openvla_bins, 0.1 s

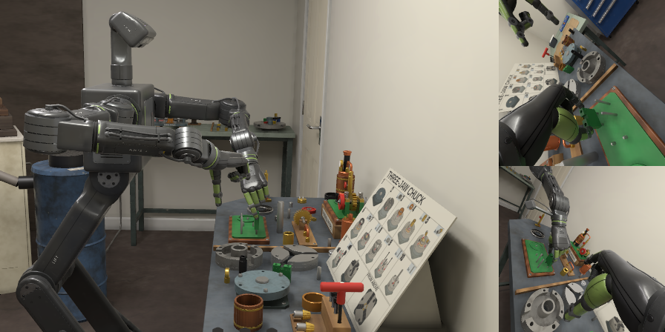R -40 57 1369, 24 83 50, 61 -53 59, 72, tips 15 -12 123, 15 105 124, 6 44 75, -10 40 66, -21 39 60. L 18 136 1587, 26 94 21, -3 -21 98, 26, tips 15 -18 125, 15 -72 126, 6 -45 63, -10 -43 56, -22 -42 51. Base. Camera 546, 3 -98 -21

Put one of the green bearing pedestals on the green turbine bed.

128 128 128 128 128 128 190 128 128 128 128 128 128 128 128 128 128 128 128 128 128 128 128 132 129 128 128 128 28 128 128 128 128 128 128 128 128 128 128 128 128 128 128 128 128 128 128
